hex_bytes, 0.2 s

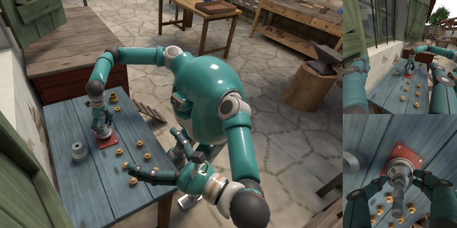R -301 765 707, -2 100 -3, 42 3 91, 56, tips 0 -37 146, 12 36 147, -12 36 147. L -15 400 301, -78 7 62, 62 -2 78, 126, tips 0 75 145, 12 -74 147, -12 -74 147. Base. Camera 852, 4 68 73, 100 -6 0

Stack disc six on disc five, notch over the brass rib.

80080080080080080086D800800800800800800800800800800800800800800800000800800800800800800800800800800800800
